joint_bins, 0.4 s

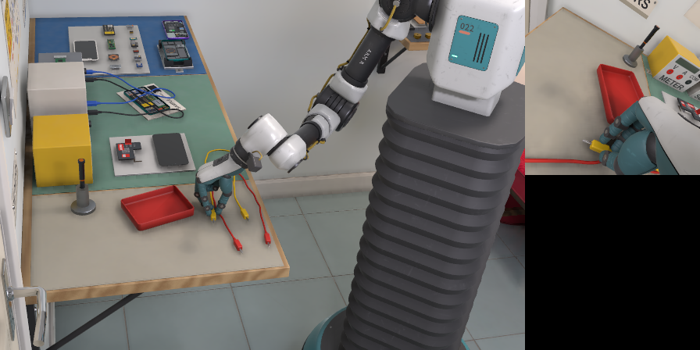R joints 0 20 100 -13 -79 70, 420 -426 18, 10 2 -99, 44 -90 3, 4, tips 15 30 125, 25 51 126, 2 48 124, -10 41 59, -21 40 54. Torso joints 436. Base. Camera 1591 239 1020, -75 -35 -56, -47 88 8

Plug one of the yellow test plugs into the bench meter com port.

139 123 127 125 120 122 0 128 123 130 129 130 129 128 130 129 128 129 127 128 129 127 128 128 128 128
